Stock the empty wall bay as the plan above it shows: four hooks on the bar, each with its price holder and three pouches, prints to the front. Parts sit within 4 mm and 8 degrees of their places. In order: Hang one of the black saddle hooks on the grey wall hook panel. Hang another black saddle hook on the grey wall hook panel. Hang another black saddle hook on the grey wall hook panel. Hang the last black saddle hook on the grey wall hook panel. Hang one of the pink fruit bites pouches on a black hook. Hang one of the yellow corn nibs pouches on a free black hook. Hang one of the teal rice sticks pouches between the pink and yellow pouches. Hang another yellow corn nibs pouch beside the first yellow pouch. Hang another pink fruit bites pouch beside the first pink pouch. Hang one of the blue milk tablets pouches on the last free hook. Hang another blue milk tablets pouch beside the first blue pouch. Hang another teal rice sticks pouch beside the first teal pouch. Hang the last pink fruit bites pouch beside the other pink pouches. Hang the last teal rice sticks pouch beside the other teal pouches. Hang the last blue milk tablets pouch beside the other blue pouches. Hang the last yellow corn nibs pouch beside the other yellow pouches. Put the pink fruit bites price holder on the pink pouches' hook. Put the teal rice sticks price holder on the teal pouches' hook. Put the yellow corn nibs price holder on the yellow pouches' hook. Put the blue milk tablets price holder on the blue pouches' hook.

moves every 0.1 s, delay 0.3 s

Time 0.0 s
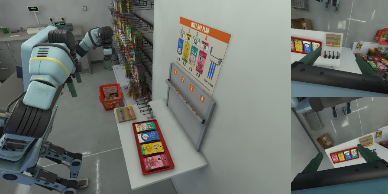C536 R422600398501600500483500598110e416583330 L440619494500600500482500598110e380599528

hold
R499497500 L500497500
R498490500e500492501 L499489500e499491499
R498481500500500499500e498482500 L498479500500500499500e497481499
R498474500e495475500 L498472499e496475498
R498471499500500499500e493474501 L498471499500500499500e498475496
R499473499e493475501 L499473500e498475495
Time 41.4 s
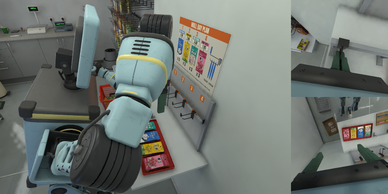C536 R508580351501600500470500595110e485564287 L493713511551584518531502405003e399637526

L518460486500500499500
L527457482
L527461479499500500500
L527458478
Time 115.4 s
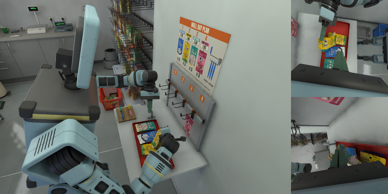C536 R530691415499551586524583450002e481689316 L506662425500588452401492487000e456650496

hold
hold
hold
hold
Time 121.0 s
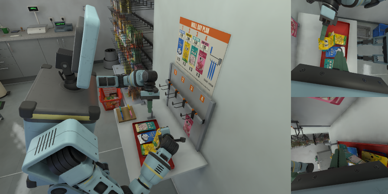C536 R530690415499550587523585452002e480690315 L506663425500588452401492487000e456650496

hold
hold
hold
hold
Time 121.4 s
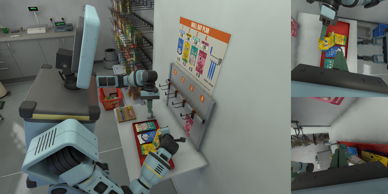C536 R530690415499550587523585452002e480690315 L506663425500588452401492487000e456650496

hold
hold
hold
hold
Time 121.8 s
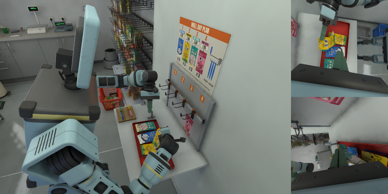C536 R530690415499550587523585452002e480690315 L506663425500588452401492487000e456650496

hold
hold
hold
hold
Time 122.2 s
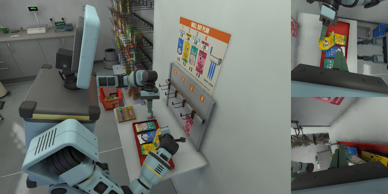C536 R530690415499550587523585452002e480690315 L506663425500588452401492487000e456650496

hold
hold
hold
hold
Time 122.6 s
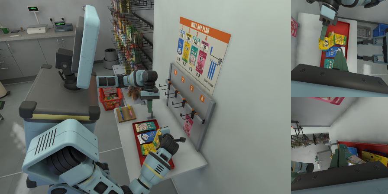C536 R530690415499550587523585452002e480690315 L506663425500588452401492487000e456650496

hold
hold
hold
hold
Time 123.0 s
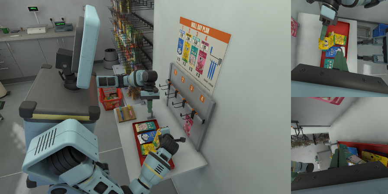C536 R530690415499550587523585452002e480690315 L506663425500588452401492487000e456650496

hold
hold
hold
hold
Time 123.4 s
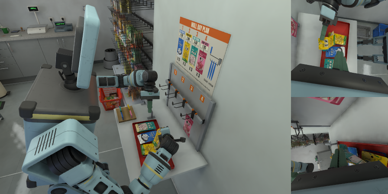C536 R530690415499550587523585452002e480690315 L506663425500588452401492487000e456650496

hold
hold
hold
hold
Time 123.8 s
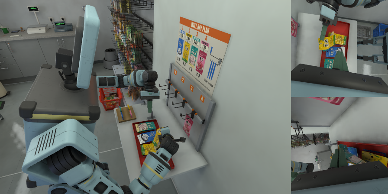C536 R530690415500550587523585452002e480690315 L506663425500588452401492487000e456650496

hold
hold
hold
hold
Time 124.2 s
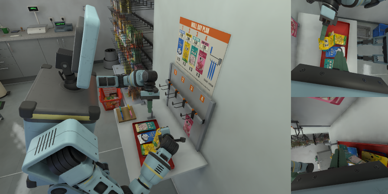C536 R530690415499550587523585452002e480690315 L506663425500588452401492487000e456650496

hold
hold
hold
hold
